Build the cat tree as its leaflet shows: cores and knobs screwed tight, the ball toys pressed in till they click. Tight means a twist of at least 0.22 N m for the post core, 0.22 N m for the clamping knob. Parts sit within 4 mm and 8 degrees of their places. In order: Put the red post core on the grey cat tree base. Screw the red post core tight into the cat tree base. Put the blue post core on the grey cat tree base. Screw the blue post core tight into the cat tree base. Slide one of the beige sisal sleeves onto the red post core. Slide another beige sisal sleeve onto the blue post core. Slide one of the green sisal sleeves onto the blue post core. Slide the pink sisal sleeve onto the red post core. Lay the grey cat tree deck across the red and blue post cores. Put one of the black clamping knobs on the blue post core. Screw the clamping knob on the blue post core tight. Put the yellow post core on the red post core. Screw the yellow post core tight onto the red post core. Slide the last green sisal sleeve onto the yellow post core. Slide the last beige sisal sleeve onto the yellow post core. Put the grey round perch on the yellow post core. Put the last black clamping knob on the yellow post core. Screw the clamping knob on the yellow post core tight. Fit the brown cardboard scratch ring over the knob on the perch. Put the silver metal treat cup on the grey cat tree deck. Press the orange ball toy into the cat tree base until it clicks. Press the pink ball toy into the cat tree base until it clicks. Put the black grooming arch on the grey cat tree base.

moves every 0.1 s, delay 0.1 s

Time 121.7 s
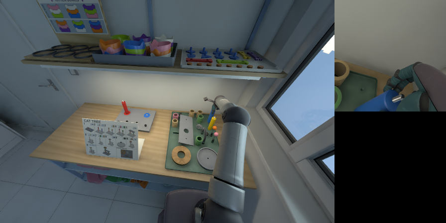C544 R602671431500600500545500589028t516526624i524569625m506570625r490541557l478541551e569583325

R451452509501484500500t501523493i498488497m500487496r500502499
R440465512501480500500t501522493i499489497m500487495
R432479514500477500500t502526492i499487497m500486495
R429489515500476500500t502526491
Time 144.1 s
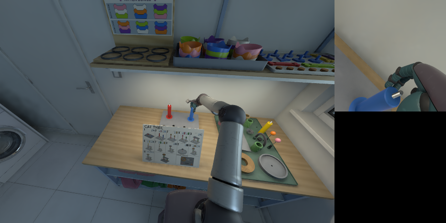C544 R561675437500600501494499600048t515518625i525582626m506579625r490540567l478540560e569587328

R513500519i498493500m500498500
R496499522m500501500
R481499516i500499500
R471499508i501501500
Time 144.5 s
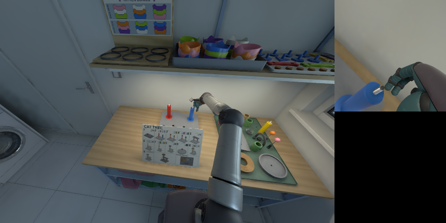C544 R565675443500600500495500600043t515518625i523575625m506576625r490540567l478540560e567595331

R465499501
R463499497i500501500
R464499490t508502500
R470499483t513506501
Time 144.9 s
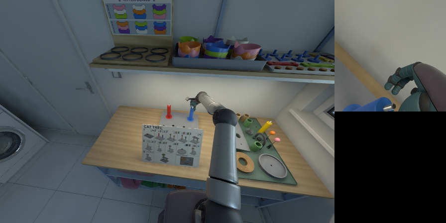C544 R557675444501600500495500600049t505512624i524576625m506576625r490540567l478540560e562594332

R488498478t509508500
R505500475t501502500
R520500480t498500500
R531501488r500500499
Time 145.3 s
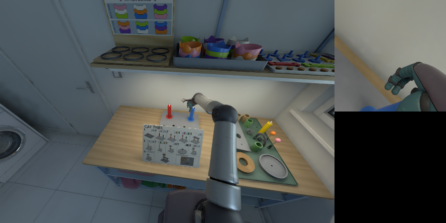C544 R552674438501600501495499600043t517519624i524576625m506576625r490540566l478540560e562585329

R538503495
R541502500t499499500
R537501507m498492500
R530500512m499492500
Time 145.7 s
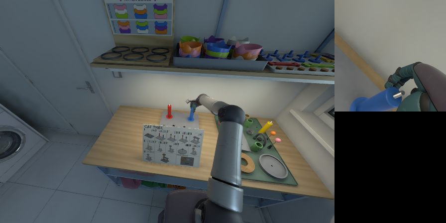C544 R561675437500600500494500600048t515518625i525582626m506579625r490540566l478539560e568587328

R518500512i499493499m500498500
Rm500501500
Ri500499500
Ri500501501
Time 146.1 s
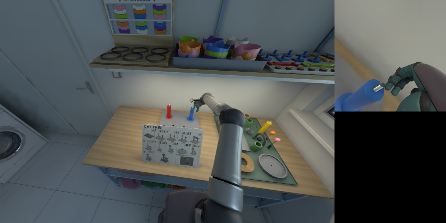C544 R567675440500600500495500600043t515517625i524575625m506576625r490540566l478539560e569592329

hold
R501499499
R499499499
R490499498e498501501
R481499498
R476501498
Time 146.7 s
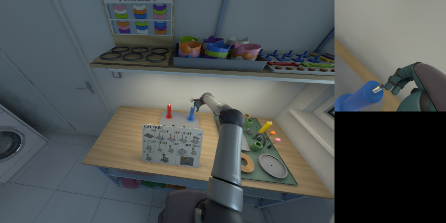C544 R566675440500600500495500600044t515517625i524576626m506576626r490540566l478539560e569592330

R478503498
R485503498
hold
hold
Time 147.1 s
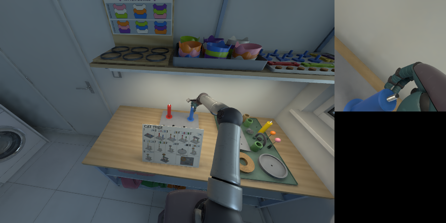C544 R559676440500600500495500600044t515517625i524576626m506576626r490540566l478539560e566591330

Rt500502500i500498500m500499500
hold
Rt500506500i500493500m500494500
Rt500511500i500493500m500488500
Rt500510500i500493500m500493500
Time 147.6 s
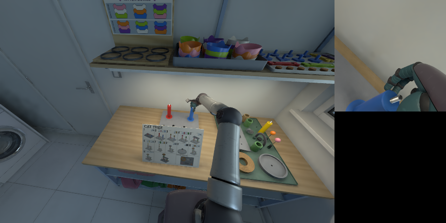C544 R559676440500600500495500600036t515521625i524572626m506572626r490540566l478539560e566591330

Rt500499500i500494500m500494500
R500500499t501508498i499494498m500496498
Rt502521494i498489497m500491496r500501498l501500498
Rt503533489i498485495m500487494r500500497
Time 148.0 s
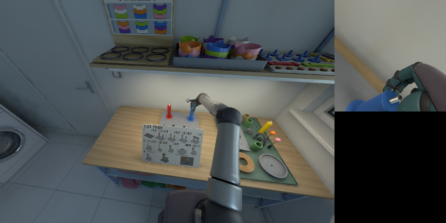C544 R559676440500600500495500600030t515522625i524568626m506567626r490540566l478540560e566591330

Rt504535487i498483495m500485494l501500497
Rt504535487i498481494m499484493r500500497
Rr500500497l501500498
Rr500500497l500500498
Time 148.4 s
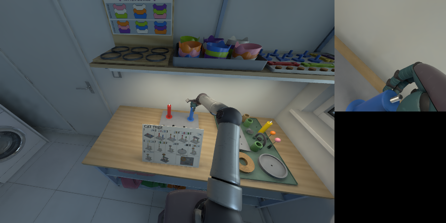C544 R559676440500600500495500600028t515524624i524568626m506566625r490540562l479540556e566591330

Rt504533488i497482494m500485494r500500497l500500498
Rt503531489i497483495m501486495l500500498
Rt503529490i498484495m501487495r500501497l500501498
Rt503528490i498485495l500501498
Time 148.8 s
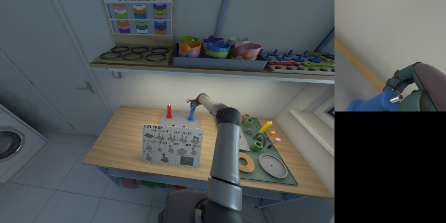C544 R559676440500600500495500600028t515524624i524568626m506566625r490540559l479540554e566591330

R500499499500501500500t503527492i498486496m499488496l500501498
R499499499500507500500t503526492r500501499
R499499498500514500500l500501499
R499499498500520500500r500502499
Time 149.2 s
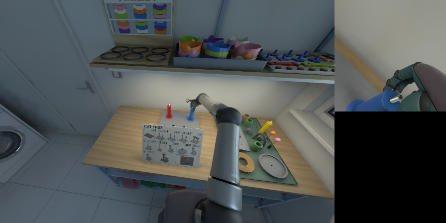C544 R559676440500600500498500600028t514524624i524568626m506567626r490541557l478541552e563590331

R499499498500523500500
R500499498500524500500
R500499498500524500500t507525493m500488495
R500499498500520500500
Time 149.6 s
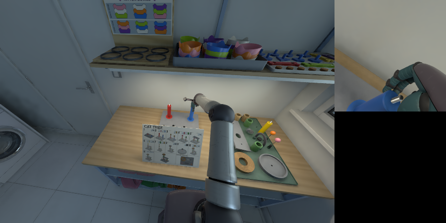C544 R559676440500600500519500598028t511525624i525567626m506567626r490542556l478542551e556587331

R500499498500516500500t510524493i497488497
R501499498500512500500
R501499498500510500500t512524493
R501499498500509500500i497487496m499487495
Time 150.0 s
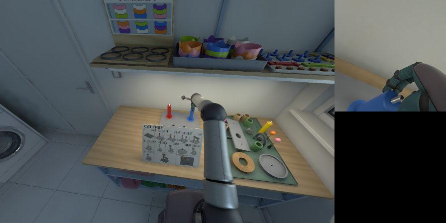C544 R559676440500600500538500593028t510525624i524567626m506568626r490543556l478542551e547587332

R500499499500509500500
R500499499500509500500t513524493
R500499498500509500500
R500499498500509500500t514526492m500487495
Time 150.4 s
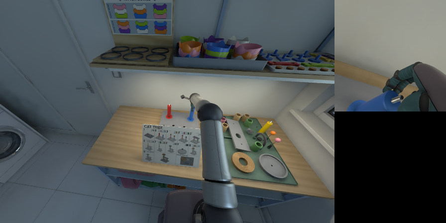C544 R559676440500600500546500589028t510525624i524567626m506568625r490543556l478542551e543587333

R500499498500509500500
R500499498499509500500
R500499498499509500500
R501499499500498500500t515526492i497486496m499486495
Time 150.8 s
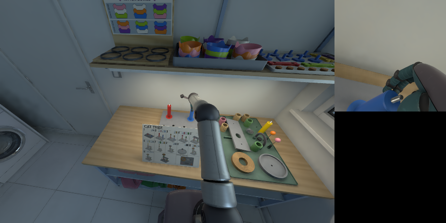C544 R559676440500600500553500585028t511525624i524567626m506568625r490543556l478542551e541588333

hold
R501499498
hold
hold
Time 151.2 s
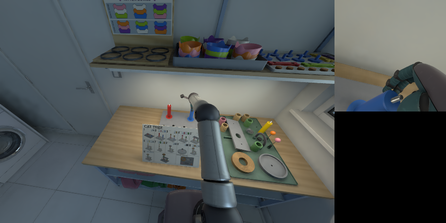C544 R559676440500600500550500586028t512525624i524567626m506567625r490543556l478542551e542588333

Rt509516496i498491498m500492497
Rt502503500i500498500m500499500
Rt500498500i500502500m500502500
Rt500496500i500504500m500503500
Rt501493499i499508499m500507499r500499501l500499501
Rt502493499i499509499m500509499r500497503l500500503
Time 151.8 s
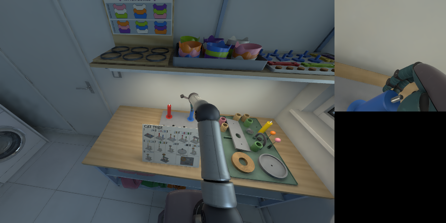C544 R559676440500600500551500586035t512522624i525571626m506571626r490542556l478542551e542588333

Rt502496500i499505500m500505500r500498506l500499504
Ri500501500
Rt501501500i500499500r500500503l501498505
R501498499t501501500r500500502l501498503
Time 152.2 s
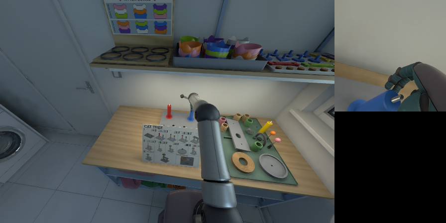C544 R559676440500600500551500586046t514516624i524577625m506577625r490540562l478541555e542588333

Rr500500502l501499503
Rr500500502
Rr500500502
Rr500500502l500500501
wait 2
R500489499
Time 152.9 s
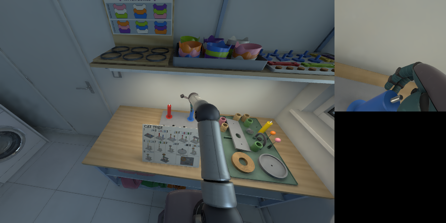C544 R559676440500600500551500586045t515517624i524577625m506577625r490540566l479539560e542588333

R501476499
R501457498
R505445496501501501500t500494500i500506500m500506500
R522446489503501504500t500489500i500511500m500511500
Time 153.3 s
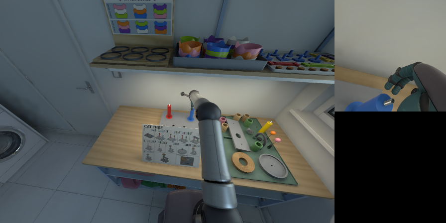C544 R559666440500600501551499586047t515516624i524578625m506578625r490540566l479539560e542583331

R542457480505502508500
R561476472508502512500
R571492467509503515500
R576503465510503516500
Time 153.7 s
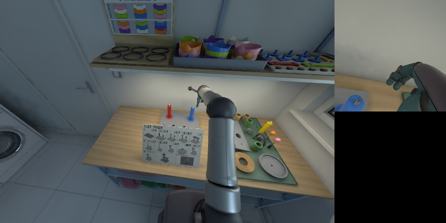C544 R573656433490599507553499585066t514506624i524587625m506588625r490540566l479539560e555571323

R578507464510503516500
R579508464511503516500
R578508464511503516500
R578509464511504516500
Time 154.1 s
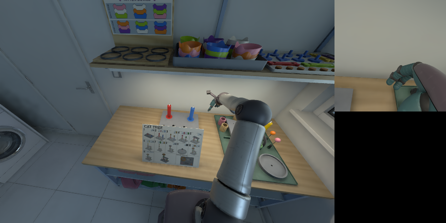C544 R597658423473595519556499583067t514506624i524587625m506588625r490540566l479539560e579570312

R577512465511504515500e585534451
R574519466510503515500e580545452
R569528469510503513500e571555455
R557537474508502511500
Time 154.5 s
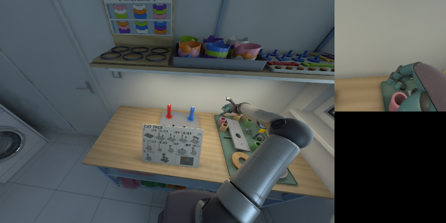C544 R619664414460587529558500581067t514506624i524587625m506588625r490540566l479539560e603582298

R543545480506502509500
R529551486504502506500
R518554490503501504500
R509548494
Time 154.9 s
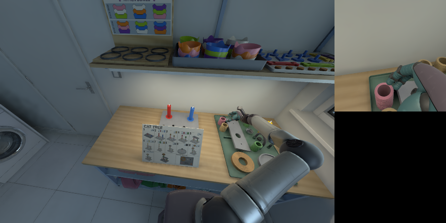C544 R630679409453581535560500580067t514506624i524587625m506588625r490540566l479539560e615599292

R504539496
R500524498
hold
R499504499
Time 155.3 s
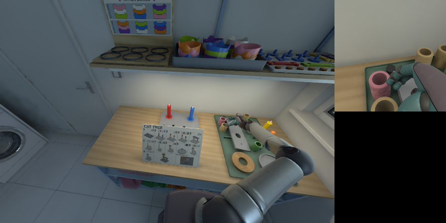C544 R631689408453581535560500580067t514506624i524587625m506588625r490540566l479539560e617608291

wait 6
R498498500
hold
hold
hold
